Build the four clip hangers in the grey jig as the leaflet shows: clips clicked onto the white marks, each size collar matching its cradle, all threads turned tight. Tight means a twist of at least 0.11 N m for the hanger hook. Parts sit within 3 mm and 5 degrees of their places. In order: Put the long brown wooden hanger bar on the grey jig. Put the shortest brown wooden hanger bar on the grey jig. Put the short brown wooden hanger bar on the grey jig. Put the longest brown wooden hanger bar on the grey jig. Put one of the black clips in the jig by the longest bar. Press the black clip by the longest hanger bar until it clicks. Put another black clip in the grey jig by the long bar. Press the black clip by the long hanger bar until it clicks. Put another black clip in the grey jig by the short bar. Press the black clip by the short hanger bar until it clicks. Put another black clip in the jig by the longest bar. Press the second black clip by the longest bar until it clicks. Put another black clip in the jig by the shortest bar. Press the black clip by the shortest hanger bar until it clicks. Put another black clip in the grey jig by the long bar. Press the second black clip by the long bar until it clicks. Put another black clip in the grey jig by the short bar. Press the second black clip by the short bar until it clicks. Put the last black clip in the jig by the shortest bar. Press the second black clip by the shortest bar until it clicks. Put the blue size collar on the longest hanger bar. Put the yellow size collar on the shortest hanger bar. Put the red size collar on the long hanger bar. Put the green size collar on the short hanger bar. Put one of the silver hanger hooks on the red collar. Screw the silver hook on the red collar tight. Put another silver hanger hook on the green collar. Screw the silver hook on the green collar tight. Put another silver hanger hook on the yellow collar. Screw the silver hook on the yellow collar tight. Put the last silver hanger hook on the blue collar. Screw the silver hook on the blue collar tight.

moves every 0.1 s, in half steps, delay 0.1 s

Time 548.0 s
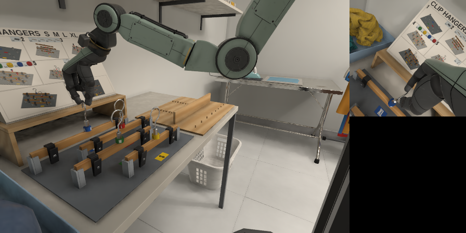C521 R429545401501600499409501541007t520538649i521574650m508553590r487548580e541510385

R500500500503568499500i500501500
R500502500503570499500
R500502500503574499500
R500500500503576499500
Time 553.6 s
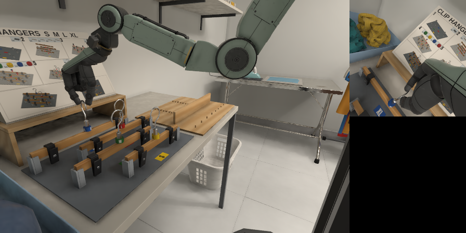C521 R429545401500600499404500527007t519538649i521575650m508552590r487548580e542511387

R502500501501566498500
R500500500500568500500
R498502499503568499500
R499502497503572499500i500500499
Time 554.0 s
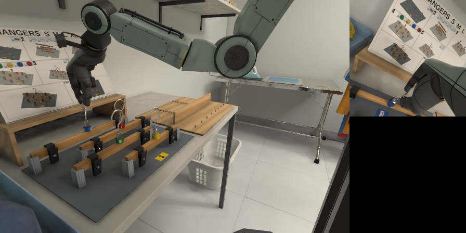C521 R430545401499600499430500571006t519538649i521574651m508552590r487548580e539509382

R499500497501576498500
R501500498501578498500
R500500500501580498500
R501500498501578504500
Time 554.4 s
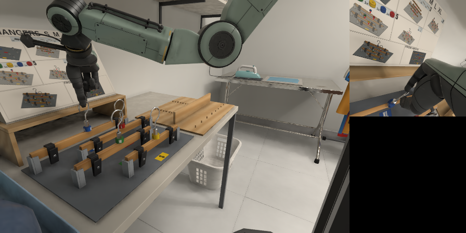C521 R430545401499600500473500596006t519538649i521574650m508553590r487548580e527502377

R503500499501572511500
R505500497503568516500
R506500495507566519500i500500501
R503500497505554516500
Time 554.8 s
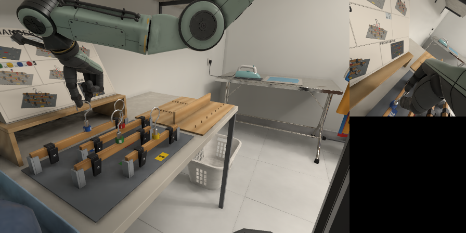C521 R430545401489599505535499594007t519538649i521574650m508553590r487548580e516493375

R501500498502526507500
R500500500500506500500
hold
R500498500500500500500t501500499
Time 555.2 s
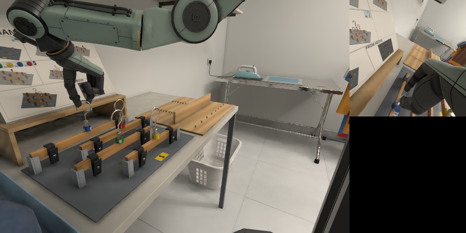C521 R430545400485599509552500586007t519538649i521575651m508552590r487548580e512489374

R500500500
Ri499499499
hold
hold
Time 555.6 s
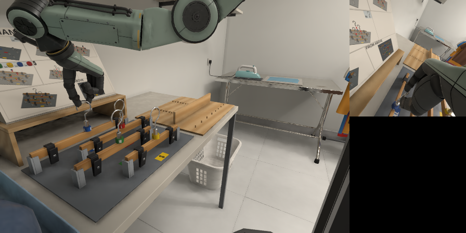C521 R430545400485599509552500586007t519538648i521574650m508552590r487548580e512489374

R499500502i500497499
Rt501505499i501493498m500500497r500500498
Rt501510498i502489497m500499496r500500496
Rt501511497i501490497
Ri501494499m500500496r500500496
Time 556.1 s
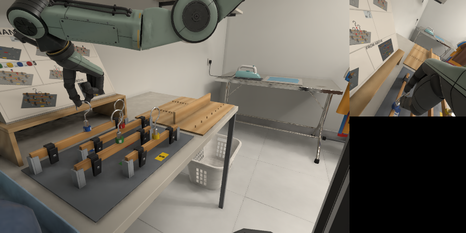C521 R430545401485599509551500586003t520539648i522570649m508553588r487548579e512489374

Rt501503499i500499500m500500496r500500497
R500498500499494497500t501500501i500501501m500500496r500500497
R499494502497470491500t500497501i499504501m500500496r500501497
R499490502492448485500i499502501m500501497
